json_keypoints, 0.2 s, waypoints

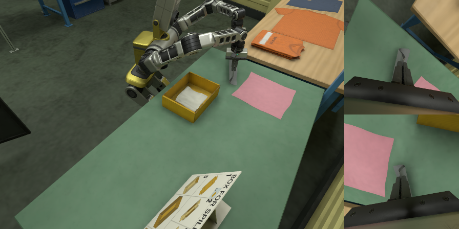R 508 -24 929, 11 1 -99, -98 -13 -11, 2. L 473 226 929, 11 2 -99, 98 13 11, 2. Base. Camera 476 -1057 1622, -21 62 -76, 94 34 2
{"right": {"points": [494.6, -25.1, 1048.5, 519.1, -22.1, 930.5, 497.2, -25.0, 928.0]}, "left": {"points": [459.5, 223.9, 1047.8, 484.0, 227.4, 929.9, 462.0, 224.4, 927.3]}, "base": [0.0, 0.0, 0.000]}

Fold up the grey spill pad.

{"right": {"points": [457.6, -30.1, 1022.3, 488.6, -26.3, 905.9, 468.5, -29.2, 902.3]}, "left": {"points": [424.8, 219.4, 1021.8, 455.5, 223.2, 905.3, 434.3, 220.1, 901.7]}}
